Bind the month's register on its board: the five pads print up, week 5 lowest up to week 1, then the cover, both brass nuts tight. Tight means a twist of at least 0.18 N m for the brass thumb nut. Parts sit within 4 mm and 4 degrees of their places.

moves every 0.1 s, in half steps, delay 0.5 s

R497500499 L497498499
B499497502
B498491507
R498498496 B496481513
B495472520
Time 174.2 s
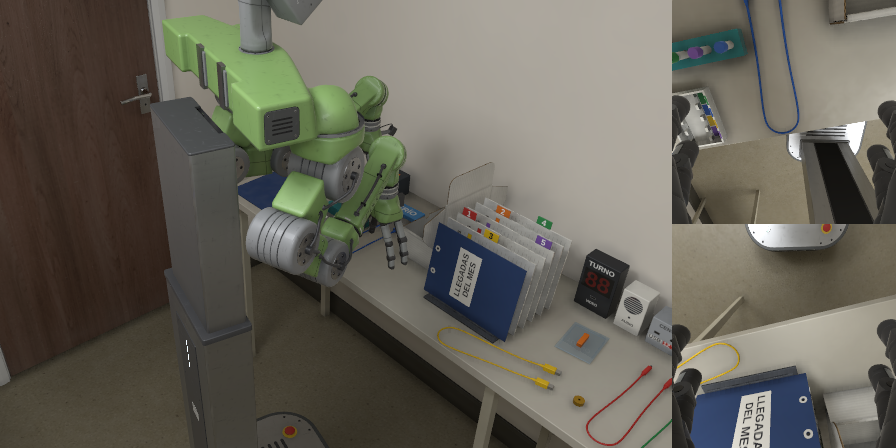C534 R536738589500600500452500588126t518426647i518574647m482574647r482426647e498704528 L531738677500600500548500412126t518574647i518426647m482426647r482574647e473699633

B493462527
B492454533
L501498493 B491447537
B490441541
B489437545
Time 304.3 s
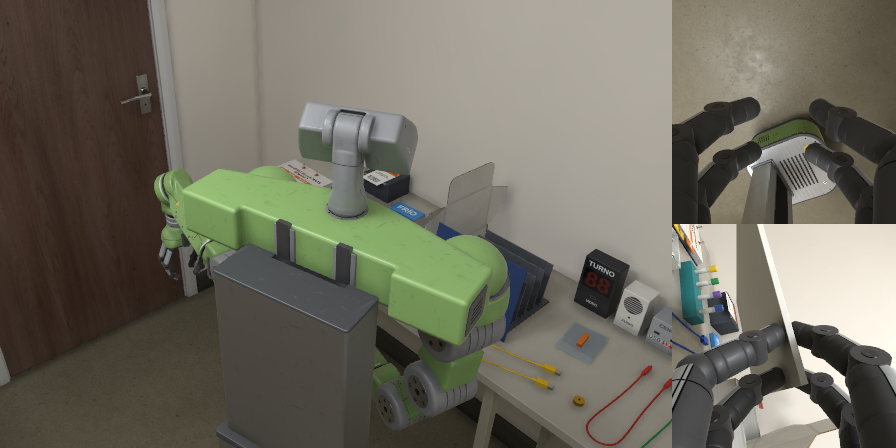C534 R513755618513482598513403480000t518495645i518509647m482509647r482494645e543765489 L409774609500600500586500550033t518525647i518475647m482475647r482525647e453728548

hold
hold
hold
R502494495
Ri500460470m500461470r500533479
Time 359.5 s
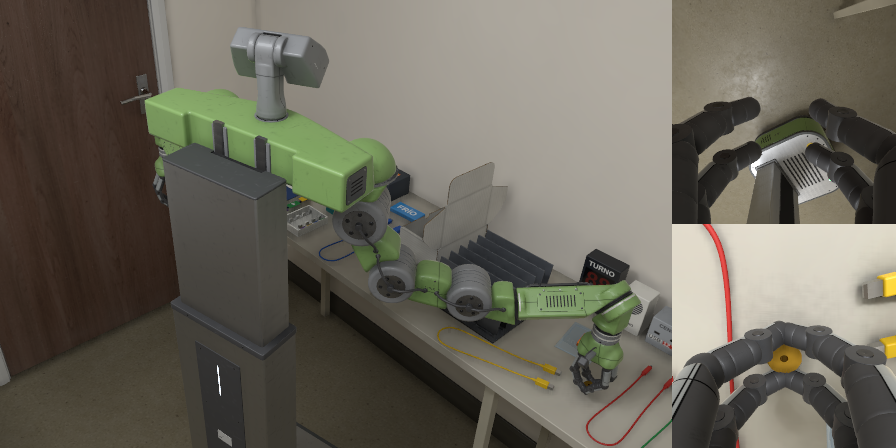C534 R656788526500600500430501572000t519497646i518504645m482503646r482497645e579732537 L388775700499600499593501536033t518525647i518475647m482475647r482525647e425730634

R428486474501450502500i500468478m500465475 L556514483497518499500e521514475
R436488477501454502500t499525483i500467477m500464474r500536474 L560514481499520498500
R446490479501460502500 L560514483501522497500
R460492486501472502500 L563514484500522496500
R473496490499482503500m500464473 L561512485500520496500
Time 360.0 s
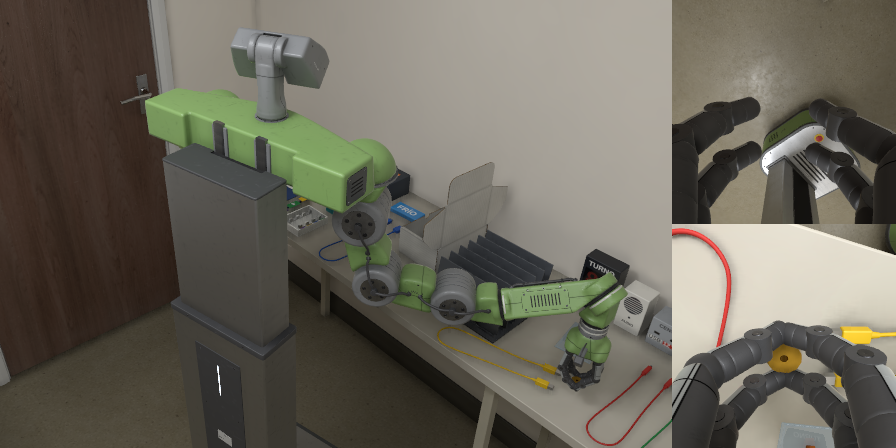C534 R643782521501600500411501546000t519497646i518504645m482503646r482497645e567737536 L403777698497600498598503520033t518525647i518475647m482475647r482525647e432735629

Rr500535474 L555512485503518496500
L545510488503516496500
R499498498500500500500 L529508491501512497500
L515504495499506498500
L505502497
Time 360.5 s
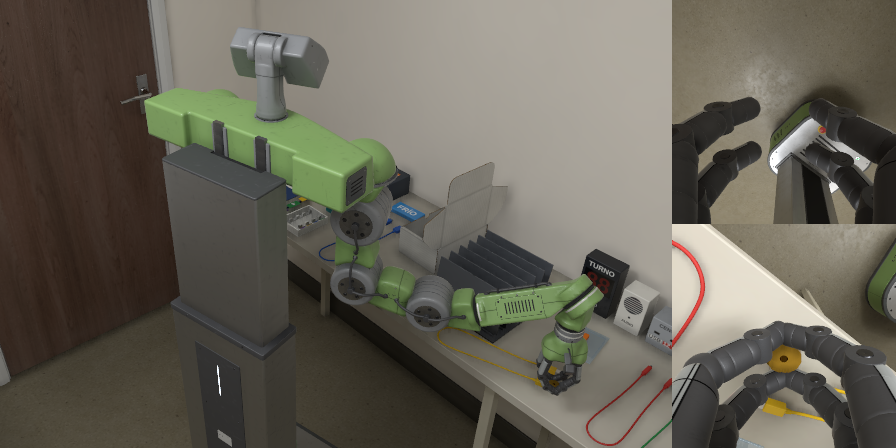C534 R629780516501600500401500514000t519497646i518503644m482504646r482497645e558739536 L419781694498600499600502502033t518525647i518475647m482475647r482525647e437738622

hold
hold
hold
hold
L496500502
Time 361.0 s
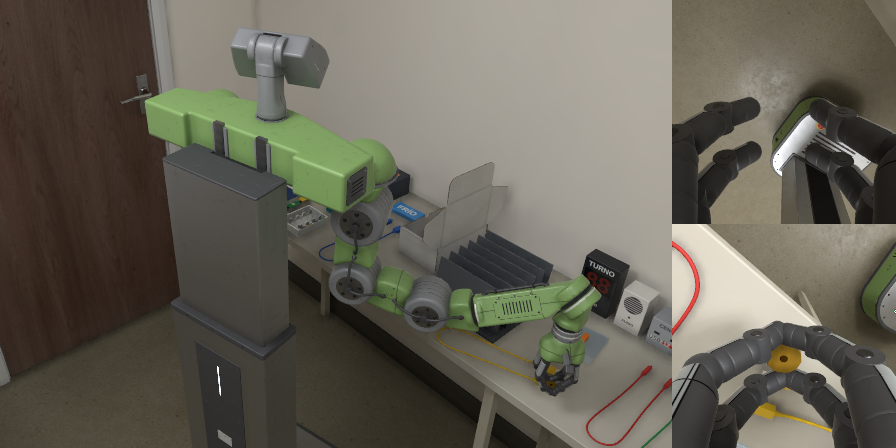C534 R629780516500600500401500512000t519496646i518503644m482504646r482497645e558739536 L428783692499600500600501491033t518525647i518475647m482475647r482525647e439739618

L496502502
hold
hold
hold
Rt499528482e500498500 Le499510503
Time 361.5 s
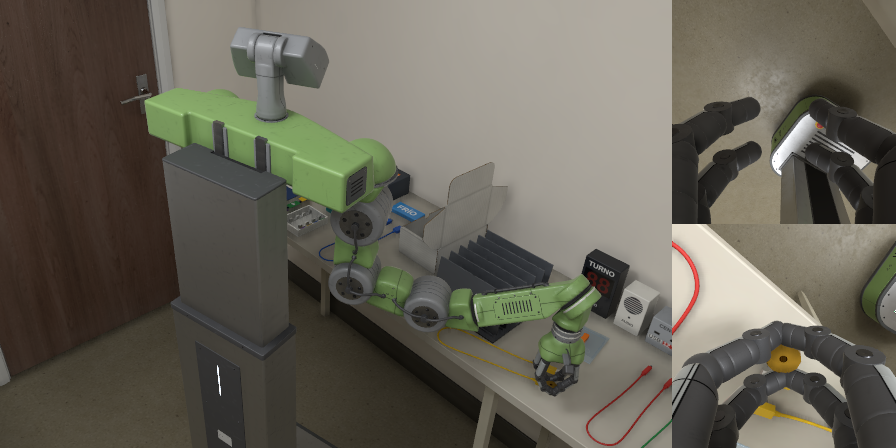C534 R629780516500600500401500512000t519496646i518502644m482504646r482497645e558739536 L428783692500600500600500491033t518525647i518475647m482475647r482525647e439739618

hold
Rt499524485i500474483m500468478r500531479
Ri500473482
Rt499526484m500467477r500532478
Ri500472481m500466476r500533477
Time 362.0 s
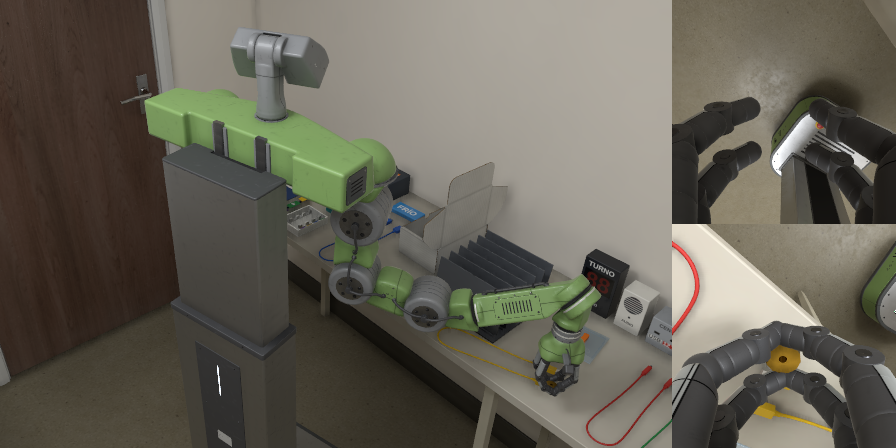C534 R629780516500600500401500512000t519495647i518502644m482504646r482497645e558739536 L428783692500600500600500491033t518525647i518475647m482475647r482525647e439740619

Rt499526483
Ri500471480m500465475r500534476
Rt500528482i500470479m500464474r500534475
B501502500
Ri500470478m500464473r500535474 B502508500
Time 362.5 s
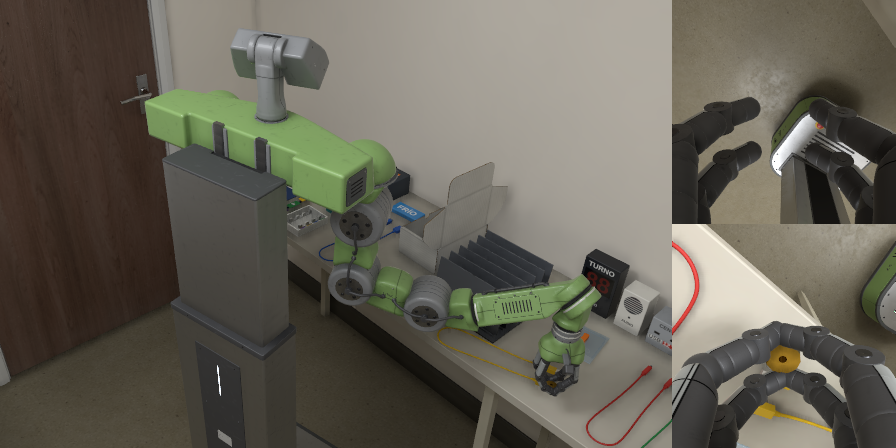C534 R629780516500600500401500512000t519495647i518502644m482504646r482497645e558739536 L428783692500600500600500491033t518525647i518475647m482475647r482525647e439740619

Rt499527483i500471480m500465475r500534476 B504516500
Rt499528481i500469478m500463473r500535474 B506525500
B509533500
B511541500
B512548500
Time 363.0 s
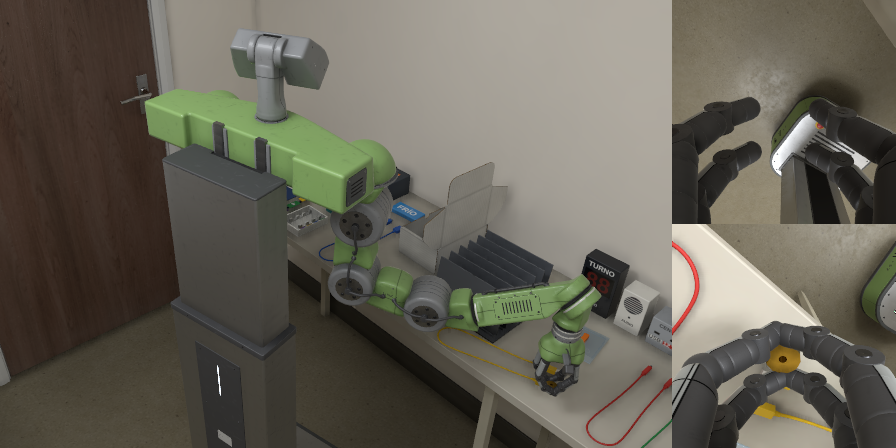C534 R629780516500600500401500512000t519495647i518502643m482504646r482498645e558739536 L428783692500600500600500491033t518525647i518475647m482475647r482525647e439740619

Rt499526483i500472481m500465475r500532477 B514554500
Rt499528481i500470478m500463472r500535474 B515559500
Ri500470479 B516564501
Rr500534475 B517567501
B518570500
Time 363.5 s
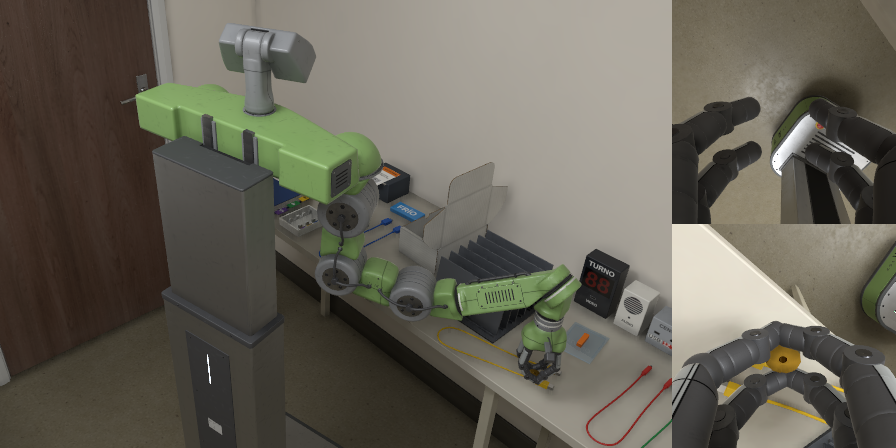C534 R620780527500600500401500512000t519495647i518501643m482504646r482498645e549739547 L419783703500600500600500491033t518525647i518475647m482475647r482525647e430740630

B519572500
Rt500528482 B519573500
R497498499 B519573501
B518571500
B518569500
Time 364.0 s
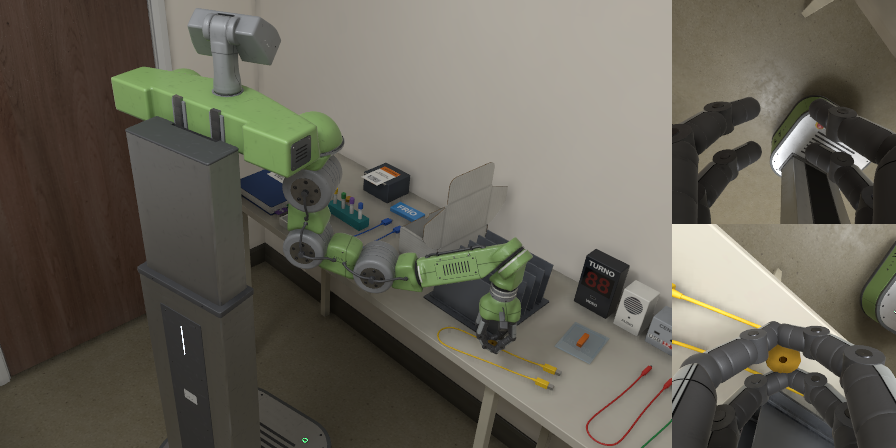C534 R598780555500600500401500512000t519495647i518501643m482505647r482498645e524739578 L397783730500600500600500492033t518525647i518475647m482475647r482525647e405740660

Rm500461471 B517566500
B516562500
B514557500
B513551500
B512544501
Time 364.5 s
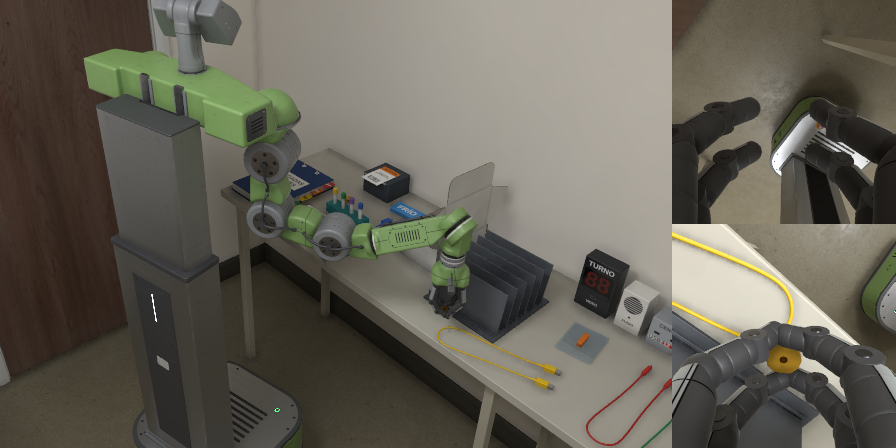C534 R574780585500600500401500512000t519494647i518501643m482506647r482499645e500739607 L372783761500600500600500492033t518525647i518475647m482475647r482525647e381740690

B510537500
B507529500
B505521500
B503512501
hold
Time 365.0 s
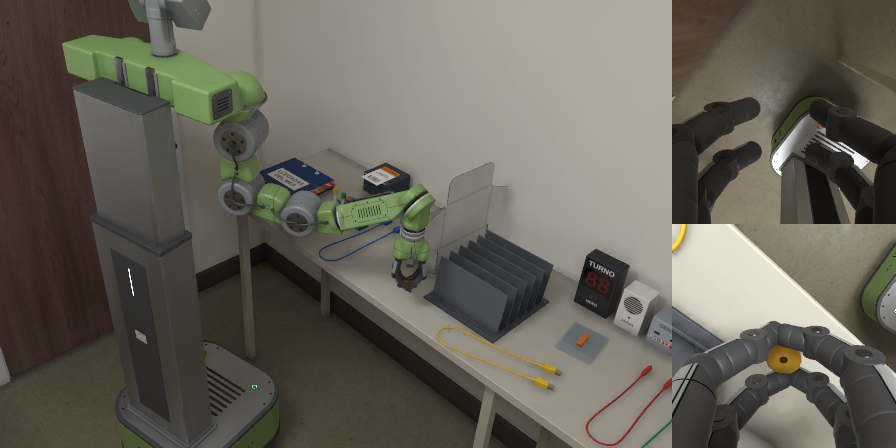C534 R555779607500600500401500512000t519494647i518501643m482507648r482499645e485739626 L354783783500600500600500492033t518525647i518475647m482475647r482525647e365740709

hold
hold
hold
hold
hold
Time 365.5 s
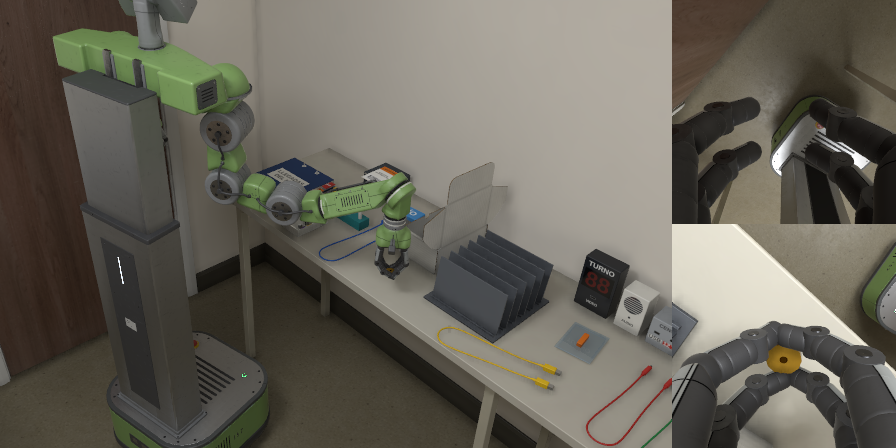C534 R546779619500600500401500511000t519494647i518501643m482507648r482499645e476739638 L345783794500600499600500492033t518525647i518475647m482475647r482525647e356740720

R494494511499498498500
R494492525498494496500
R492486550495488494500e474498525 Le500502500
R489480571492482493500
R484474594491478491500
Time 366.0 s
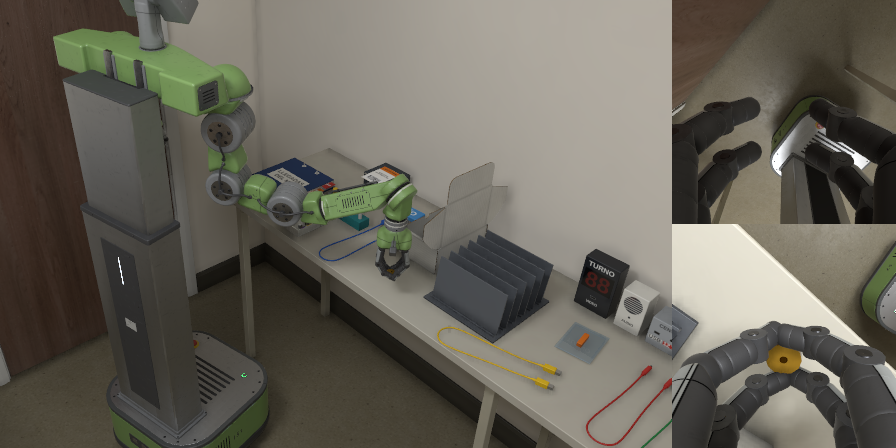C534 R547780618500600500401500511000t519494647i518501643m482507648r482499645e476739638 L346783793500600500600500492033t518525647i518475647m482475647r482525647e356740720

R481474606490476489500
R482472612490474487500
R482472612488474488500
R481474610490472489500
R476478610492472493500
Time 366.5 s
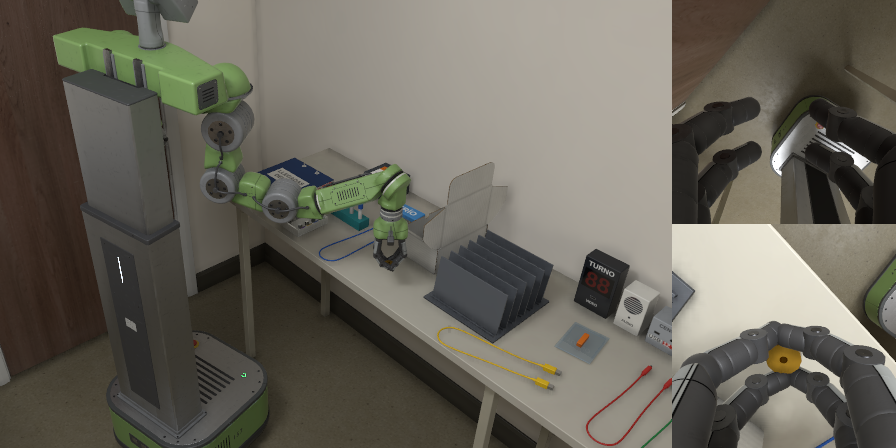C534 R545777630505600496400505501000t519494647i518501643m482507648r482499645e469740644 L346783793499600500600500492033t518525647i518475647m482475647r482525647e356741720

R471482608494470496500
R466486606495468498500
R461490606498464501500
R457492606497462504500
R456494604498462505500
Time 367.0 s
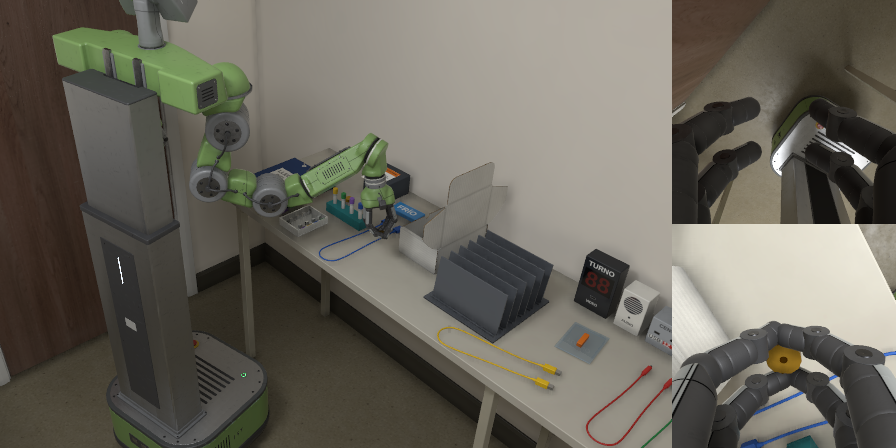C534 R541770658517598488404514477000t519494647i518501643m482507648r482499645e461741653 L345783794500600500600500492033t518525647i518475647m482475647r482525647e356741720

R454496605498464505500
R456496604498464505500
R456496604498462505500
R457496606500462504500
R454496605500462504500
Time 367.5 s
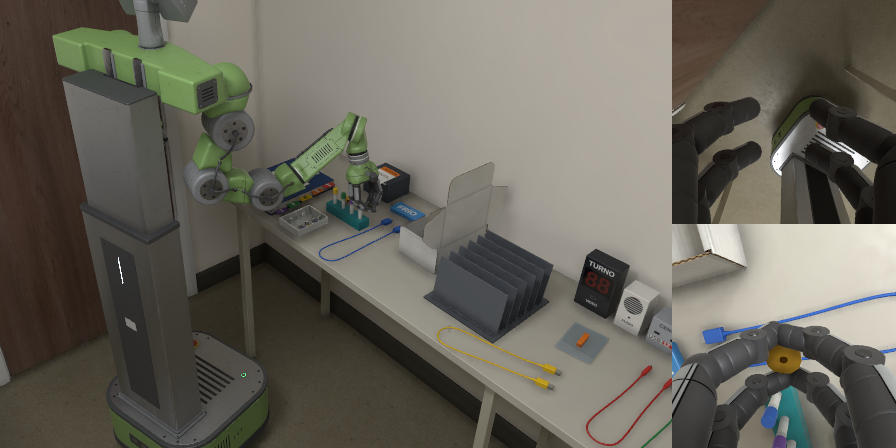C534 R531767686521597489415513449000t519494647i518501643m482507648r482499645e457739660 L345783793500600500600500492033t518525647i518475647m482475647r482525647e356741720

R456494604498462505500
R456494604498462505500
R456496604498464505500
R453498603498464505500
R452502600498464505500
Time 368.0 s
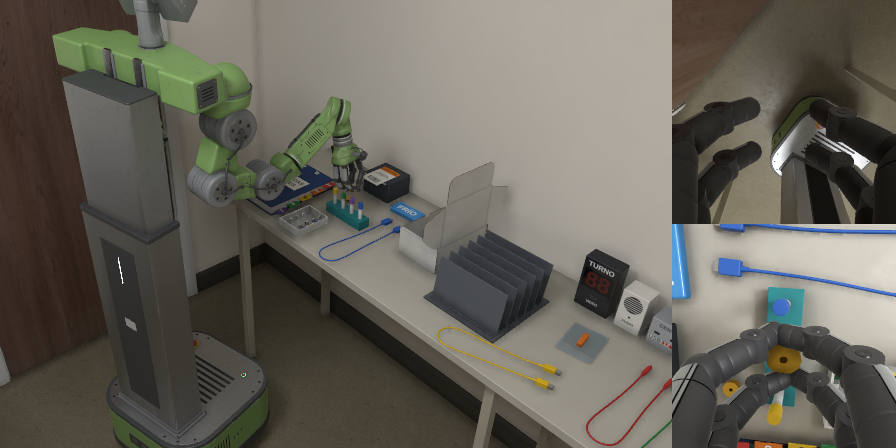C534 R521767711521598493433509426000t519494647i518501643m482507648r482499645e457737667 L345783794500600500600500492033t518525647i518475647m482475647r482525647e356741720

R448508597501464506500
R444514592502464508500
R438522590501464511500
R437526587501464513500
R435530588501464513500e492484554 Le501502502
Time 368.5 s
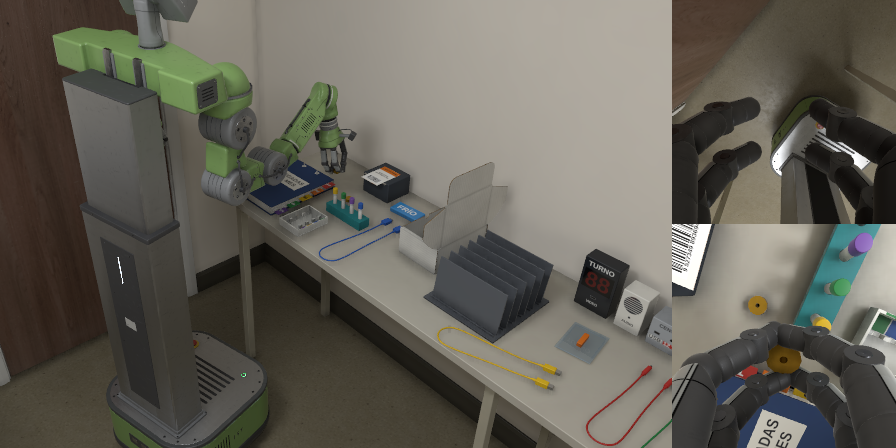C534 R509766738518598496461503408000t519494647i518501643m482507648r482499645e459733681 L345783794500600500600500492033t518525647i518475647m482475647r482525647e356741720

R436532585501466513500e491484557
R437530582501466511500e492490559 Le499502503
R445526572501470511500
R455520559502476508500
R468514541503484505500
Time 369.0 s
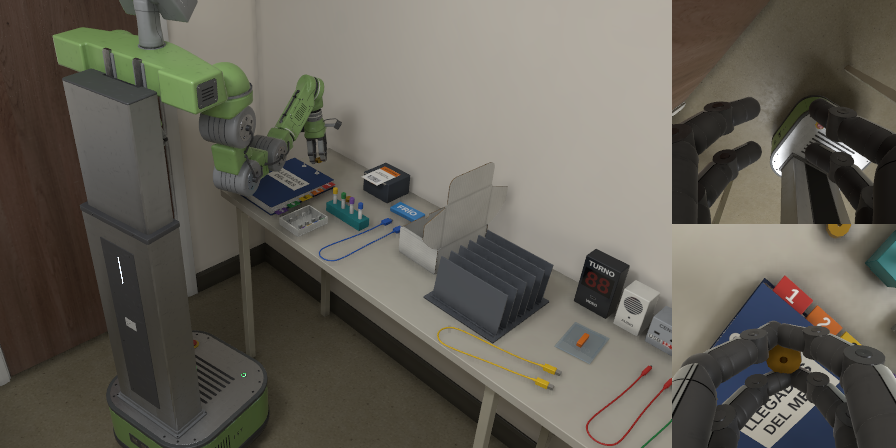C534 R492771765510600499495500400000t519494647i518501643m482507648r482499645e458730698 L345783794500600500600500492033t518525647i518475647m482475647r482525647e356741720

R481510525502488504500
hold
R500500500
R501498497503500501500
hold
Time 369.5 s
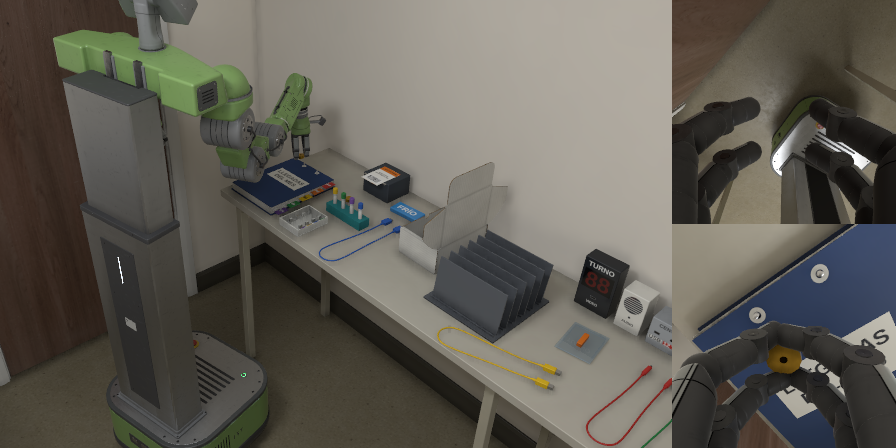C534 R478778783502600499519499402000t519494647i518501643m482507648r482499645e456727710 L345783794500600500600500492033t518525647i518475647m482475647r482525647e356741720

Re501490497
R505502497
R511504499
R519512502
R527512505
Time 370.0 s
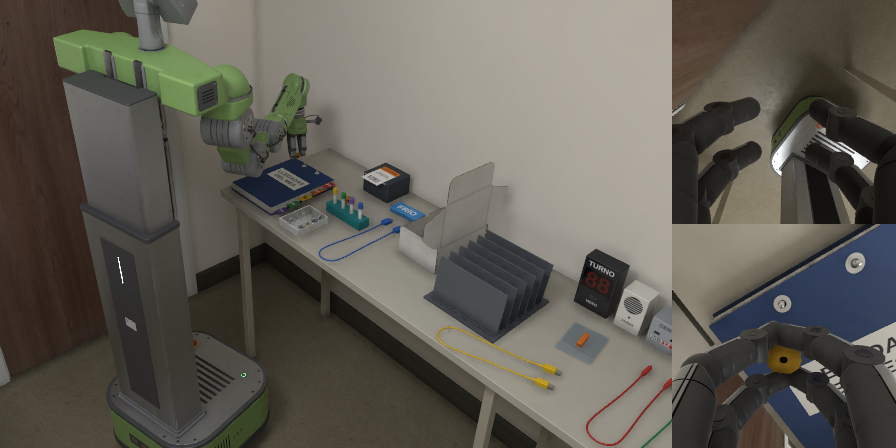C534 R476779786500600500525500403000t519494647i518501643m482507648r482499645e455726712 L345783794500600500600500492033t518525647i518475647m482475647r482525647e356741720

R527516505
R524516504
R514514502
R506512499
R501514497
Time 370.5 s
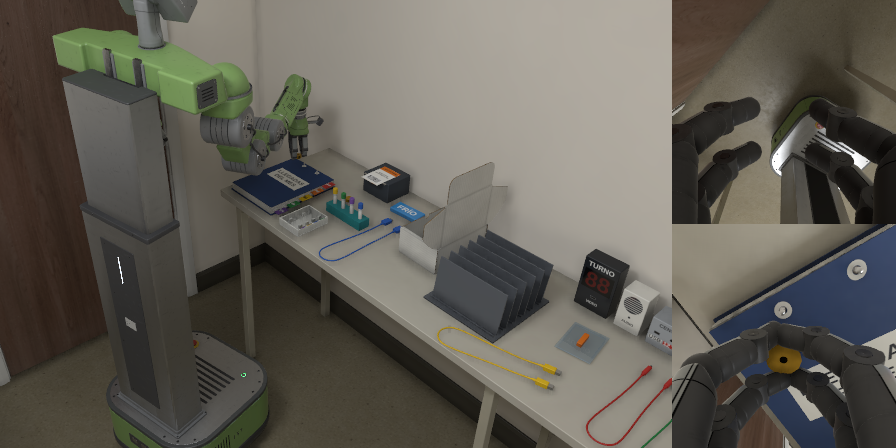C534 R478781787500600500525500403000t519494647i518501643m482507648r482499645e456724713 L345783794500600500600500492033t518525647i518475647m482475647r482525647e356741720

R501514497
R499512498
R498506496
R500502496
hold
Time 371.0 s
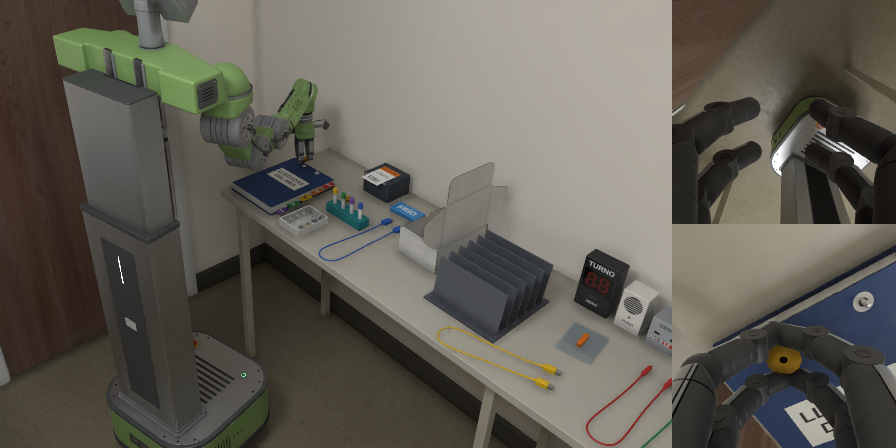C534 R482785789500600500525500403000t519494647i518501643m482507648r482499645e459724715 L345783794500600500600500492033t518525647i518475647m482475647r482525647e356741720

R501498497r500532476
hold
hold
hold
hold
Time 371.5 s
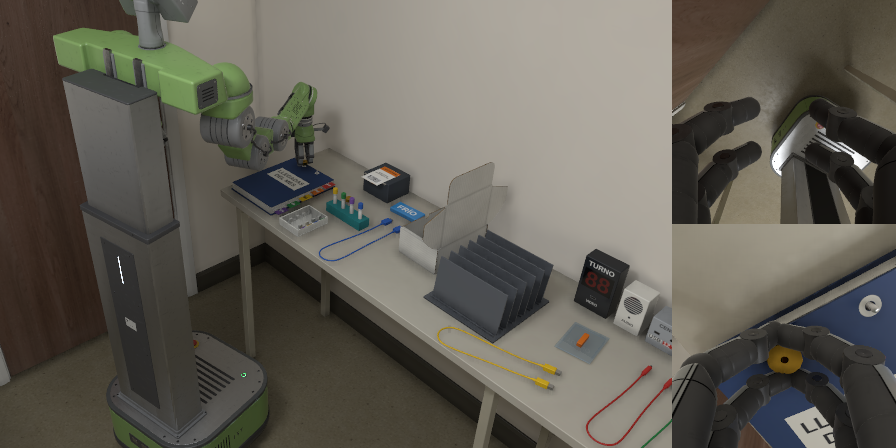C534 R482788789500600500525500403000t519494648i518501643m482507648r482500644e459725714 L345783794500600500600500492033t518525647i518475647m482475647r482525647e356741720

R500496496
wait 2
R500496496500512500500
R500496496500526500500
R500496496500550500500
R500498496500572500500m500459469
R500498496500590500500
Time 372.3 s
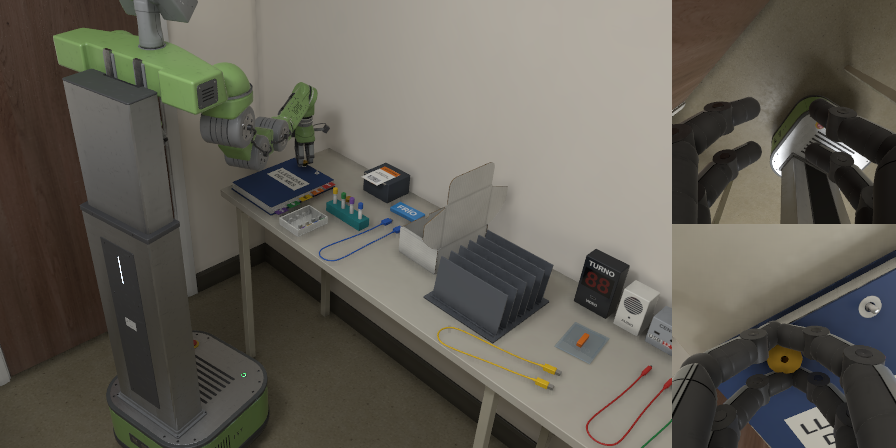C534 R482788788500600500525500403000t519494648i518501643m482508648r482500644e459725714 L345783794500600500600500492033t518525647i518475647m482475647r482525647e356741720

R500498496500598500500
R500498496500602500500
R500498496500604500500
R500498496500604500500
R500498496500602500500
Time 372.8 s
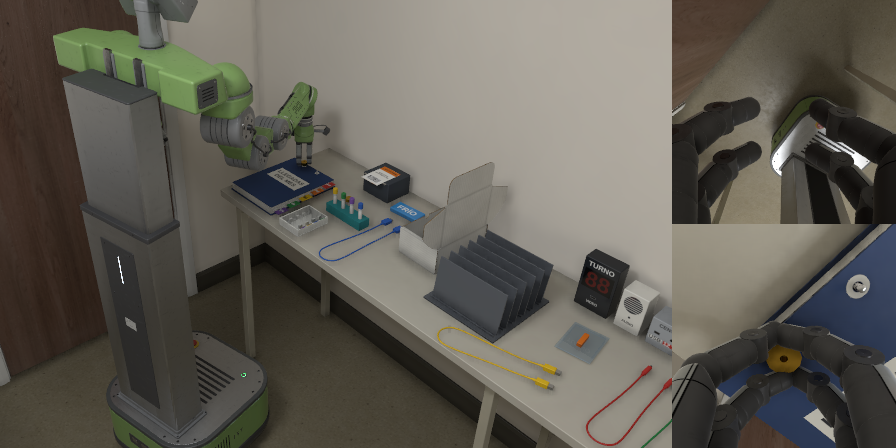C534 R483788788500600500484500401000t519493648i518501643m482508648r482500644e459723714 L345783794500600500600500492033t518525647i518475647m482475647r482525647e356741720

R500498496500602500500e502492504 Le501498502
R500498496500604500500
R500498496500604500500
R500498496500602500500
R500498496501602502500
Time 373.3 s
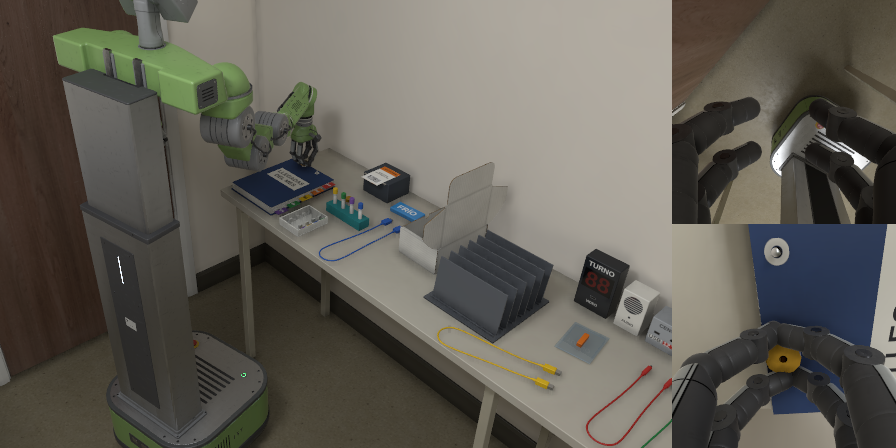C534 R482788788500600500417500444000t519493648i518501643m482508648r482500644e459720714 L345783794500600500600500492033t518525647i518475647m482475647r482525647e356741720

R500498496503604501500
R500498496500604500500
R500498496500602500500
R498498496500602500500i500471480m500459470r500531478
R498498496500604500500
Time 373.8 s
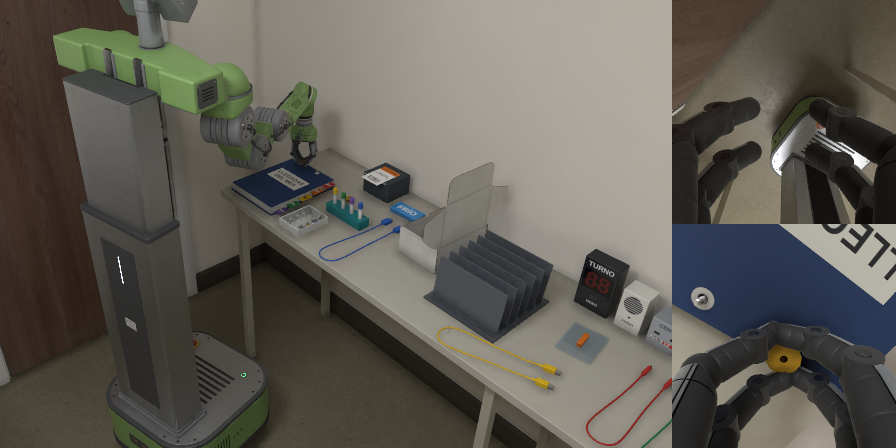C534 R482788788500600500408500538000t519494648i518501643m482508648r482500644e459716715 L345783794500600500600500492033t518525647i518475647m482475647r482525647e356740720

R498498496500604500500i500470479m500458469r500532477
R498498496500602500500
R498496496500602500500i500471481m500459471r500531478
R498496496500602500500
R498498496502604499500t500529482r500530478
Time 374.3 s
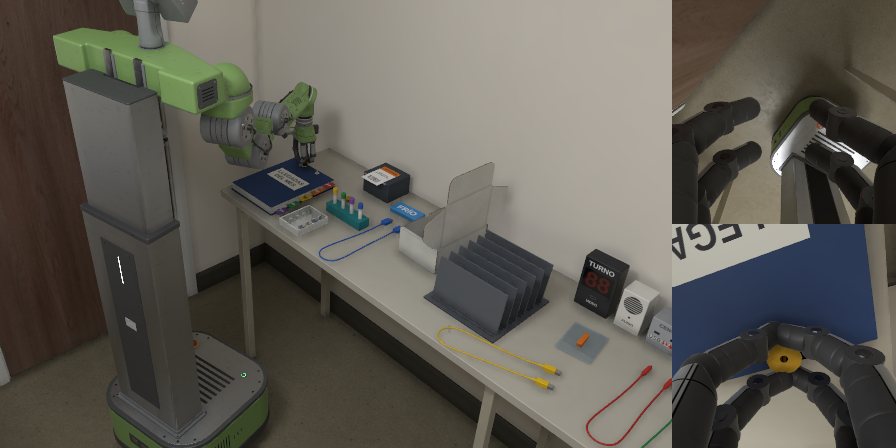C534 R482788788500600500465500594000t519494648i518501643m482508648r482500644e459712715 L345783794500600500600500492033t518525647i518475647m482475647r482525647e356740720

R498498496502604499500t500528482m500460471
R498498496501604502500i500472481r500530479
R501498497501602502500m500460472
R501498497500602500500i500471481m500460471
R501498497500602500500
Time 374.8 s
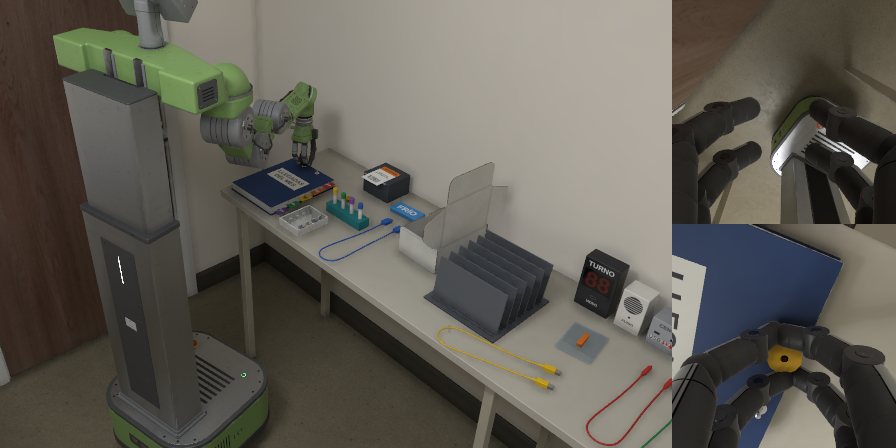C534 R482788788500600500553500585000t519494648i518501643m482508648r482500644e459712716 L345783794500600500600500492033t518525647i518475647m482475647r482525647e356740720

R501498497500602500500
R501498497500604500500
R501498497500604500500
R501498497502600499500
R500498496502584499500
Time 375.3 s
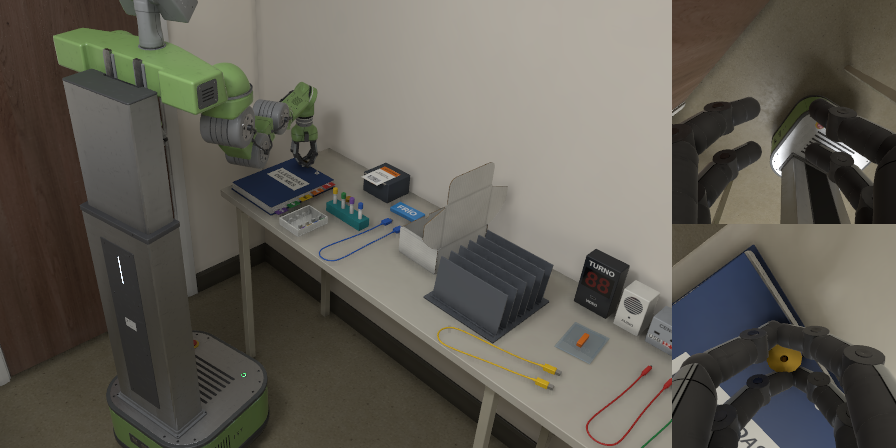C534 R482788788500600500600500502000t519493648i518501643m482508648r482500644e459712716 L345783794500600500600500492033t518525647i518475647m482475647r482525647e356740720

R500498496500562500500
R501498497500534500500t499526484i500474484m500463475r500528482
Rt499522488i500481489m500469481r500521487
R500498496500502500500
Rt500521488
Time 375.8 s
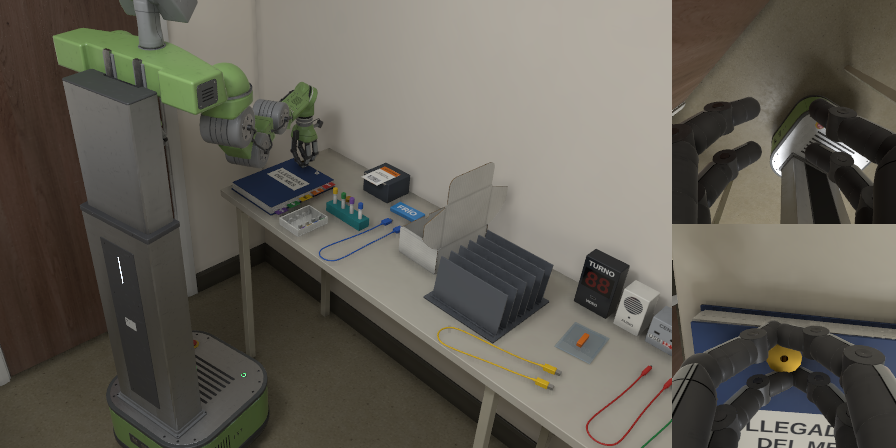C534 R482788788500600500564500423000t519493648i518501643m482508648r482500644e459712715 L345783794500600500600500492033t518525647i518475647m482475647r482525647e356740720

Rt500523487i500479488m500467480r500523486
hold
hold
Rm500467479r500524485
Rt500524486i500478487m500466478
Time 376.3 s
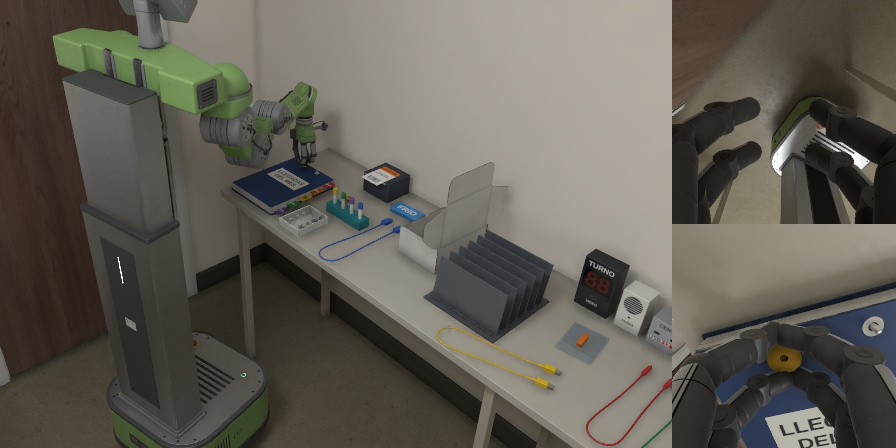C534 R483788788500600500546500411000t519493648i518501643m482508649r482500644e459712715 L345783794500600500600500492033t518525647i518475647m482475647r482525647e356740720

R500500496i500477486r500525484
Rm500465477
Rt499525485i500476485m500464476r500526483
hold
R500500496500498500500t500522486i500479487m500468479r500523485e501506502
R500498496500492500500t500511493i500492496m500482489r500509495e500514500 Le499500503
R500498496500472500500t500497497i500508502m500500496r500491501
R500498496500448500500t500492499i500514504m500507498r500485503
R499496498500422500500
R499496498500398500500i500511503r500488502
R499496498500384500500i500504501r500496501
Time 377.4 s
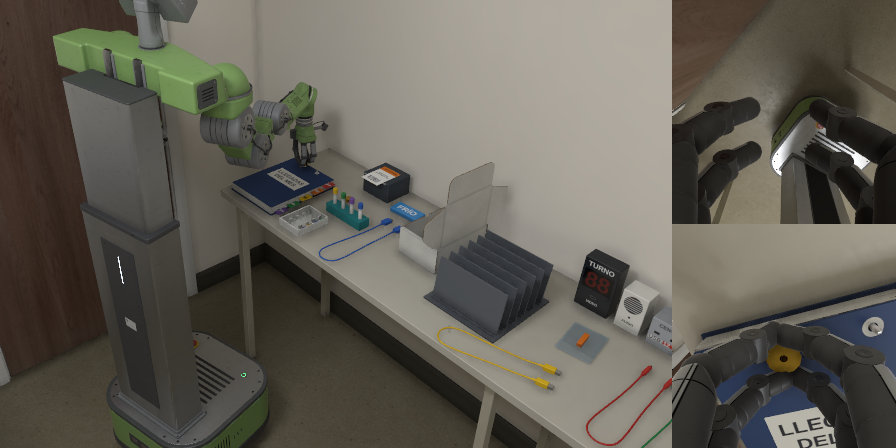C534 R483788788500600500548500413000t519492648i518501643m482508648r482500644e459713715 L345783794500600500600500492033t518525647i518475647m482475647r482525647e356740720

R500498496500378500500r500499500
R501498497501378502500
R501500497501378502500
R501500497500380500500
R500498496500380500500
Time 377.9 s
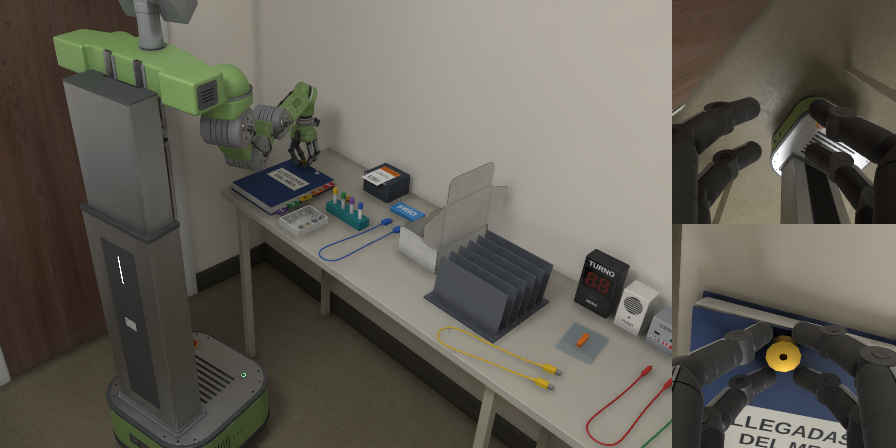C534 R482788788500600500594500467015t519485647i518515647m482515646r482484647e459717715 L345783794500600500600500492033t518525647i518475647m482475647r482525647e356740720

R498498496500378500500
R501498497500378500500
R501498497500378500500
R501498497501378502500
R498500496501378502500
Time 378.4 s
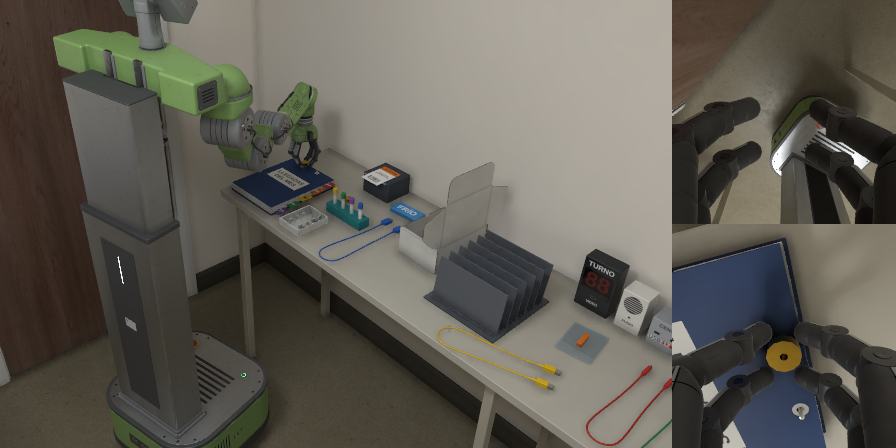C534 R483788788500600500574500567015t519485647i518515647m482515646r482484647e459721714 L345783794500600500600500492033t518525647i518475647m482475647r482525647e356740720

R500498496500380500500
R501498497502380499500
R501498497500378500500
R499498498500378500500
R499498498500378500500
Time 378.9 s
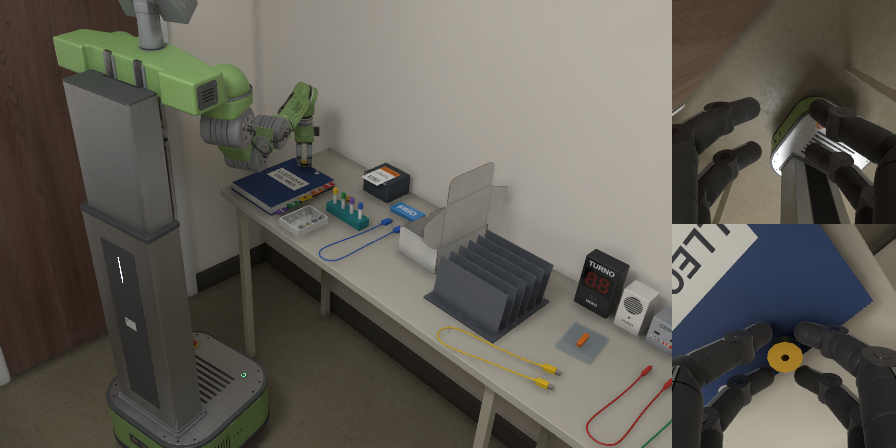C534 R482788788500600500487500599015t519485647i518515647m482515646r482484647e459724714 L345783794500600500600500492033t518525647i518475647m482475647r482525647e356740720

R500498496500378500500
R501498497502378499500
R501498497502380499500
R498500496500380500500
R499498498500378500500
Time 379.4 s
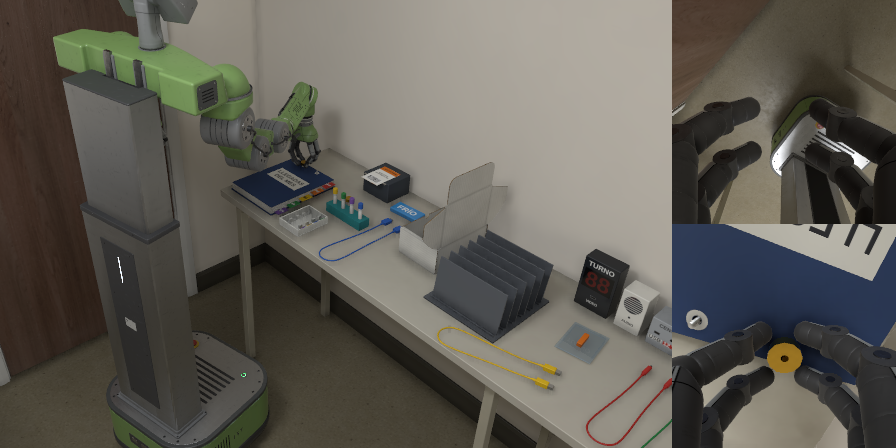C534 R482788788500600500407500536015t519485647i518515647m482515646r482484647e459727714 L345783794500600500600500492033t518525647i518475647m482475647r482525647e356740720

R501498497500378500500
R501498497500382500500
R500498496500386500500
R498498496502400499500
R500498496502422499500
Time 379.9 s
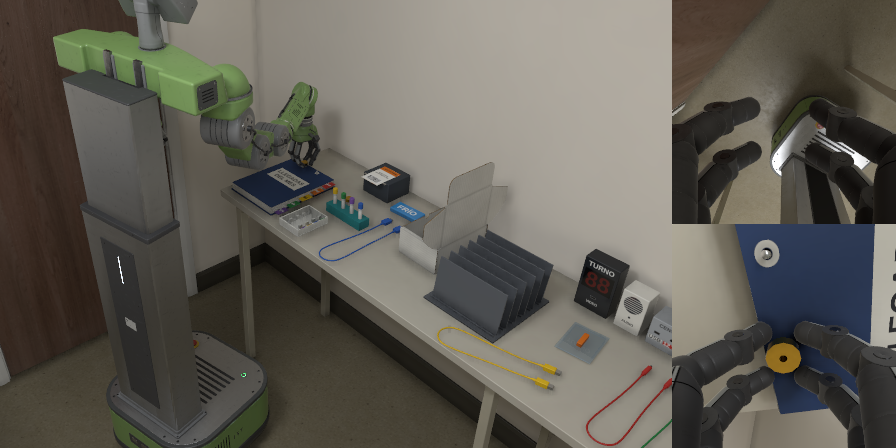C534 R482788788500600500424500435015t519485647i518515647m482515646r482484647e459730714 L345783794500600500600500492033t518525647i518475647m482475647r482525647e356740720

R501498497500450500500
R501500497500476500500
hold
hold
hold
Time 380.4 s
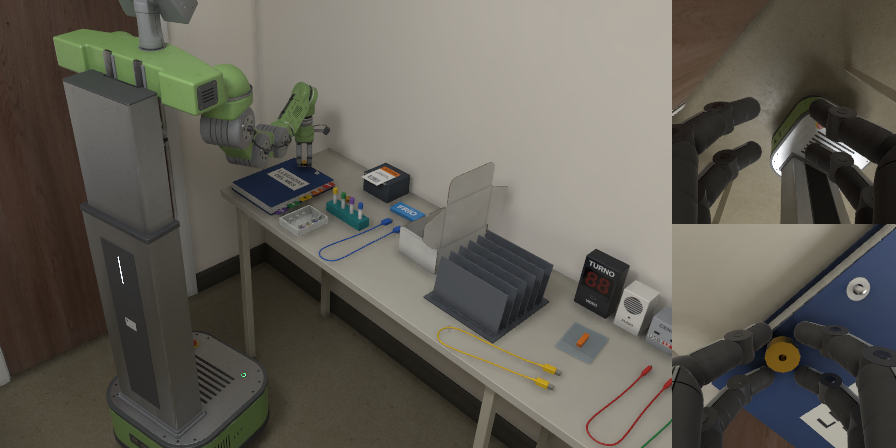C534 R482787788500600500510500401015t519485647i518515647m482515646r482484647e459731715 L345783794500600500600500492033t518525647i518475647m482475647r482525647e356740720

hold
Rt500503500i500497500m500498500r500503500
Rt500505500i500495500m500496500r500505500
Ri500495500m500496500r500505500
Rt500505500i500495500m500495500r500505500
Rt500505500i500495500m500495500r500505500
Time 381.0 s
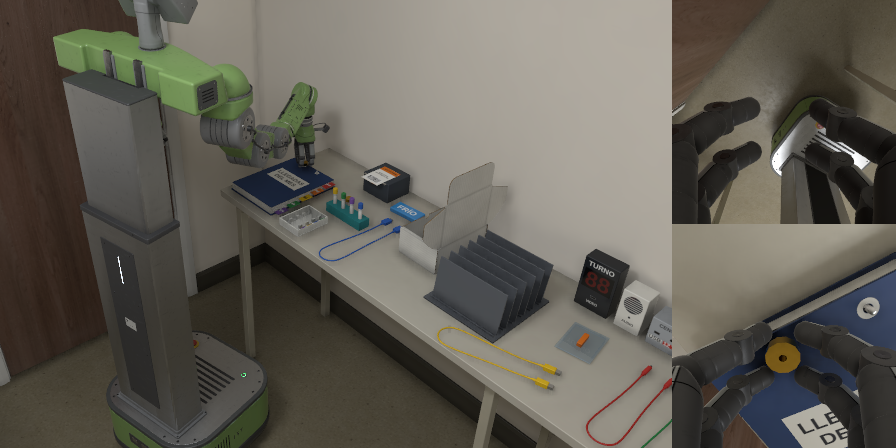C534 R483788788500600500526500403015t519485647i518515647m482515646r482484647e459732715 L345783794500600500600500492033t518525647i518475647m482475647r482525647e356740720

Rt500505500i500495500m500495500r500505500
R498498496500502500500t500505500i500495500m500495500r500505500
R498498496500512500500t500501499i500498499m500499499r500502499
R500498496500528500500t500508495i500487493m500488494r500513493
R500498496500554500500t499512493i500481489m500483490r500519489
R501498497500578500500t499513493i500480489m500481490r500519489
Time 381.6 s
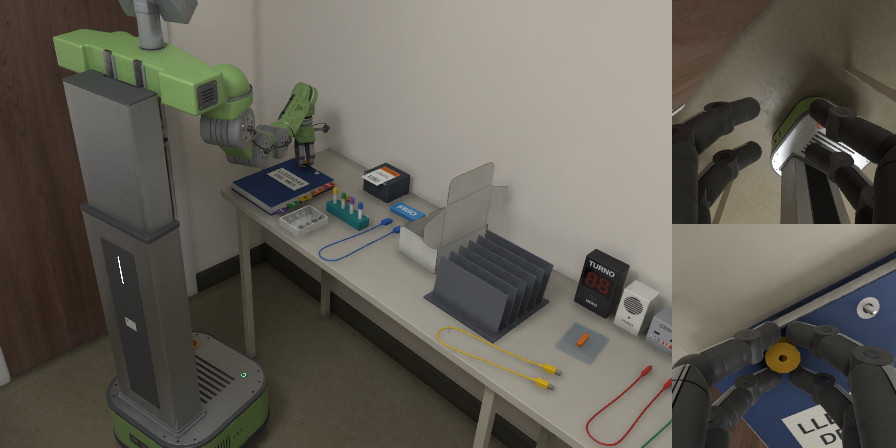C534 R483788788500600500526500403002t519491647i518509647m482510647r482491647e459732715 L345783794500600500600500492033t518525647i518475647m482475647r482525647e356740720

R499498498500600500500t500514493i500480488m500479488r500522487
R500498496500612500500t500517491i500476486m500478487r500523486
R500498496500618500500t500520488i500473482m500474483r500526483
R501498497500620500500t499522486i500471480m500471481r500529480
R501498497500620500500t499525484i500468477m500468478r500532477
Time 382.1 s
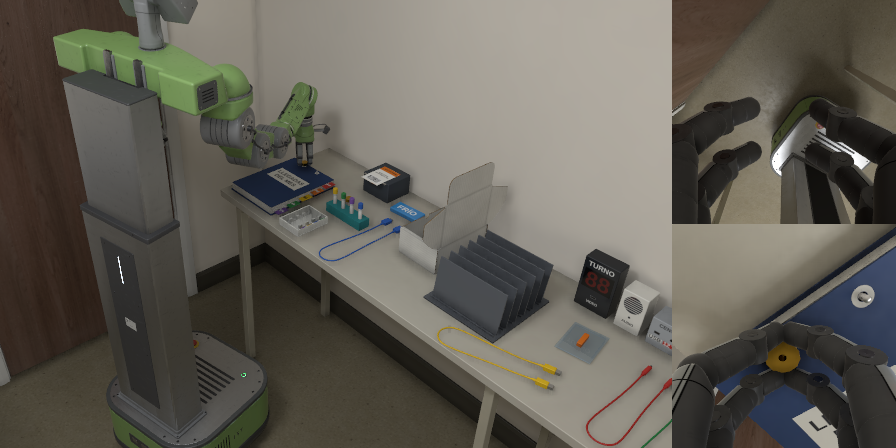C534 R483788788500600500506500400000t519496645i518503645m482506645r482495646e459732714 L345783794500600500600500492033t518525647i518475647m482475647r482525647e356740720

R500498496502620499500
R500498496502620499500
R500498496500620500500t500525484i500467476e502490499
R502498495501618502500
R502498495501618502500m500467477
